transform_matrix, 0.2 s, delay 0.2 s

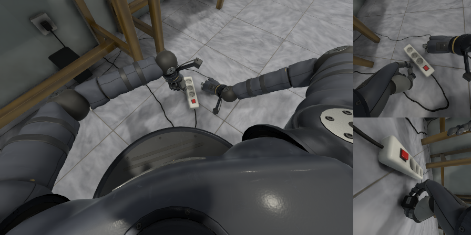R 494 -355 30, 40 -44 -81, 74 67 0, 38, tips 15 22 124, 22 75 126, 2 74 126, -10 43 56, -22 42 51. L 429 -151 163, -46 -6 -89, -85 33 41, 0, tips 33 -78 94, 29 -110 121, 5 -40 64, -10 -38 59, -22 -37 55. Camera 106 -18 699, 38 -12 -92, -31 -95 0
right matrix: -0.544 0.740 0.395 0.494 0.596 0.672 -0.439 -0.355 -0.590 -0.003 -0.807 0.030; gripper: 0.038; thumb: 0.015 0.022 0.124; index: 0.022 0.075 0.126; middle: 0.002 0.074 0.126; ring: -0.010 0.043 0.056; little: -0.022 0.042 0.051
left matrix: -0.268 -0.849 -0.456 0.429 -0.941 0.331 -0.064 -0.151 0.206 0.412 -0.888 0.163; gripper: 0.000; thumb: 0.033 -0.078 0.094; index: 0.029 -0.110 0.121; middle: 0.005 -0.040 0.064; ring: -0.010 -0.038 0.059; little: -0.022 -0.037 0.055

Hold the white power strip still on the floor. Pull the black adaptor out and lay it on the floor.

right matrix: -0.544 0.740 0.394 0.494 0.596 0.672 -0.439 -0.355 -0.590 -0.004 -0.808 0.029; gripper: 0.070; thumb: 0.015 0.004 0.124; index: 0.023 0.093 0.126; middle: 0.005 0.092 0.126; ring: -0.010 0.042 0.060; little: -0.022 0.041 0.055
left matrix: -0.268 -0.849 -0.456 0.429 -0.941 0.331 -0.064 -0.151 0.205 0.412 -0.888 0.162; thumb: 0.033 -0.078 0.095; ring: -0.010 -0.037 0.059; little: -0.021 -0.037 0.055
